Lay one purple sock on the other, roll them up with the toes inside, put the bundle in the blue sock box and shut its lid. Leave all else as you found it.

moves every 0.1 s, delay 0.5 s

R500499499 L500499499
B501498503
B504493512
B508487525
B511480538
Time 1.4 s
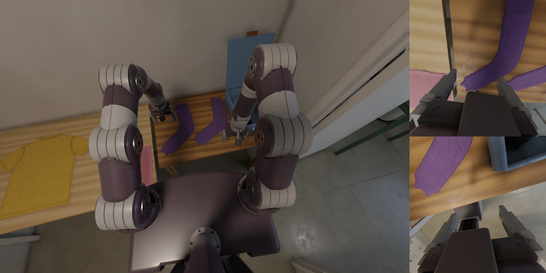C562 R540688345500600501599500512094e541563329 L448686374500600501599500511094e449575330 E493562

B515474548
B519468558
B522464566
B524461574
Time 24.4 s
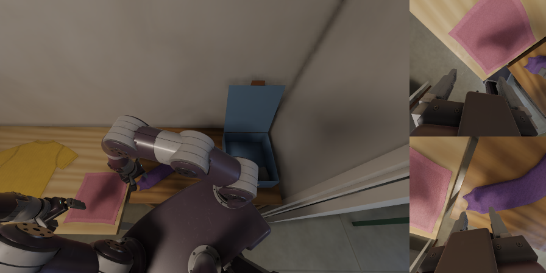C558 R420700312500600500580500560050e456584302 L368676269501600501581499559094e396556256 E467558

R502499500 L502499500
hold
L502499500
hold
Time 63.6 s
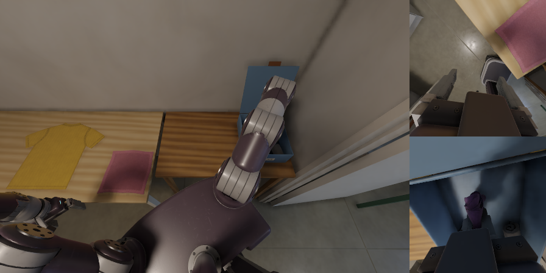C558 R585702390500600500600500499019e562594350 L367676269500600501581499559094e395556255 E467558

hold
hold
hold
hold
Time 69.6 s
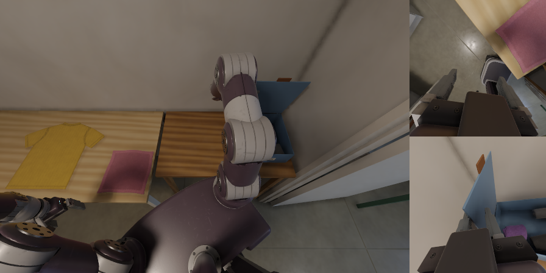C558 R567631397581538544528542414033e524555324 L368675268500600501581499559094e396555255 E467558

R528531454507498506500e525505500 Le502500500
R524534457506498504500e533512512 Le502500500
R518536459506499502500e540521517
R513540463507500500500e544535518
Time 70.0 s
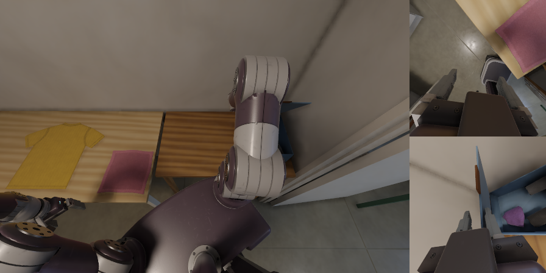C558 R577635378568552552504568427033e531549307 L367675269500600501581499559094e395556256 E467558

R507544469506502499500e540548515 Le499499501
R503546474506502498500
R501545480505502498500
R500544485504502499500
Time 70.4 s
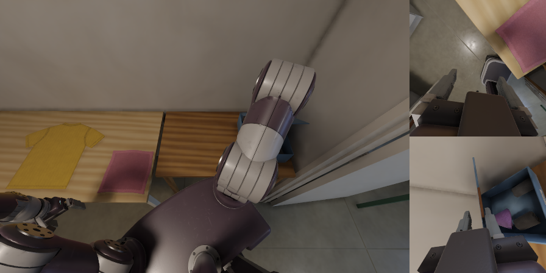C558 R588648358562552559500575434033e545554310 L367676269500600501581499559094e396556256 E467558

R500538490503502499500
R500530493502502499500
R499523495501501499500
R499517497501501499500e508523506
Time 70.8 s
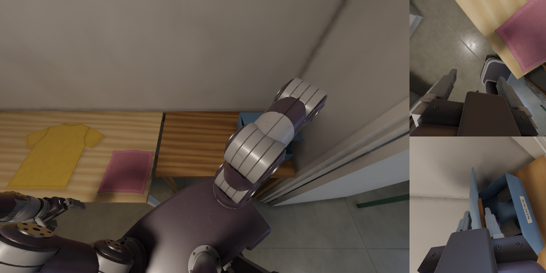C558 R590667346564545562500581441033e560576315 L367675269500600501581499559094e395556256 E467558

R500511498e508516508
R500507499
R501503500
R500502500501500500500
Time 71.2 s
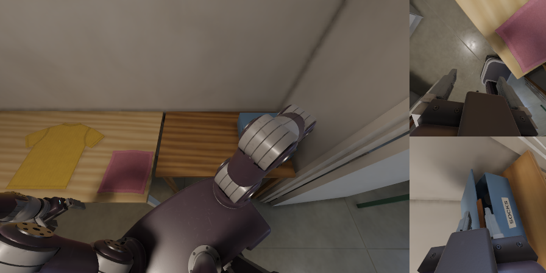C558 R590683342566541562500583445033e564594316 L367675269500600501581499559094e395556256 E467558

R500502500
R500503500
R500503500
R500503499
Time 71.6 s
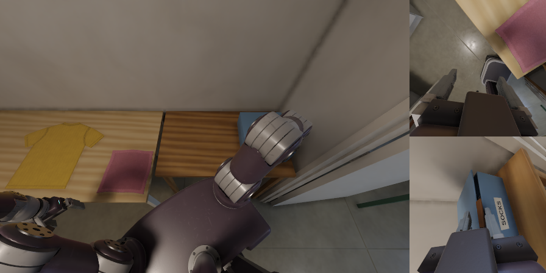C558 R590686342567541562500584445033e567598318 L367674269500600501581499559094e395555255 E467558

R500502499
R500502499
hold
hold
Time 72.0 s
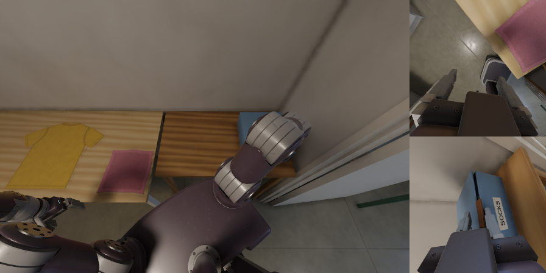C558 R590688342567540563500584446033e567599318 L367674269500600501581499559094e396555255 E467558

hold
hold
hold
R501499500
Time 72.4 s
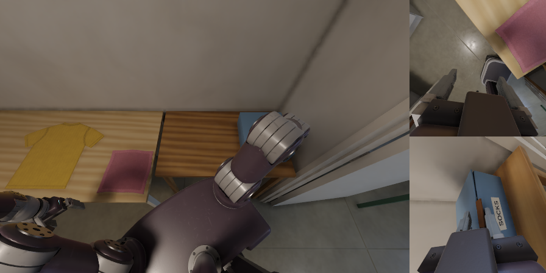C558 R590689342567540563500584446033e567601318 L367674269500600501581499559094e396555255 E467558

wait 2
R500500500
hold
R500500499500500500514
R500500494
R500500487500500500540
R500496480499500502540
R500490475497500504517
R501477479492500509500
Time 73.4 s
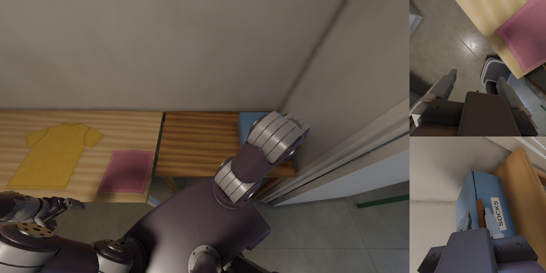C558 R590689342567540563500584446034e567601318 L367674269500600501581499559094e396555255 E467558

R501464486488500513500
R500456489486500515500
R499457490486500515500
R499464491488500513500
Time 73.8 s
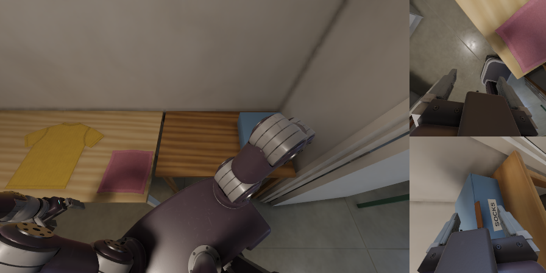C558 R590688335566542562498583445094e572598308 L367674269500600501581499559094e395555255 E467558

R499474493491500510500
R500486496
R501495499498500502500
hold
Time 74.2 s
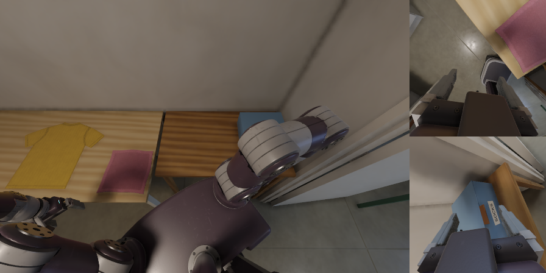C558 R591673329557563553484571432094e566565302 L367674269500600501581499559094e396555256 E467558

hold
hold
hold
R500499500
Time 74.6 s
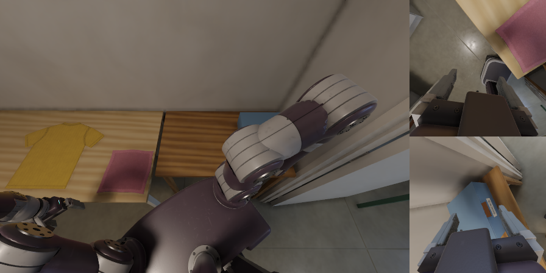C558 R590664327549575545477561425094e559552299 L367674269500600501581499559094e396555256 E467558

hold
hold
hold
hold
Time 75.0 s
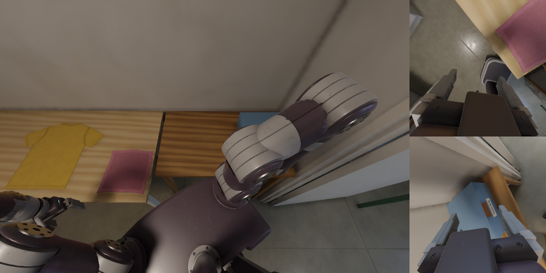C558 R590664327549575545476561424094e558552299 L367674269500600501581499559094e396555256 E467558

hold
hold
hold
hold
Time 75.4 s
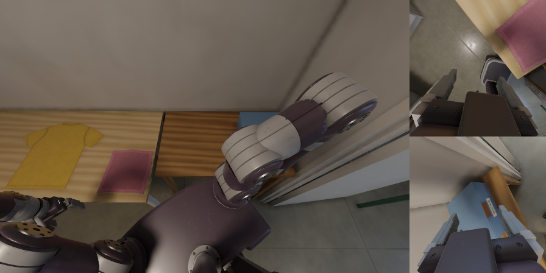C558 R590664327549575545476561424094e558552299 L367674269500600501581499559094e396555256 E467558

hold
hold
hold
hold
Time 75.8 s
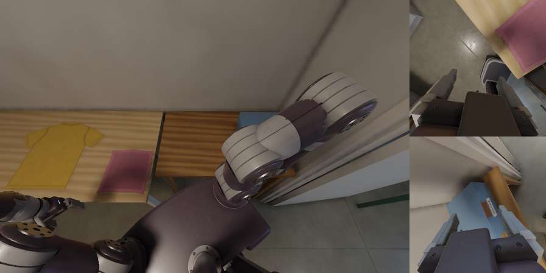C558 R590664327549575545476561424094e558552299 L367674269500600501581499559094e396555256 E467558

done
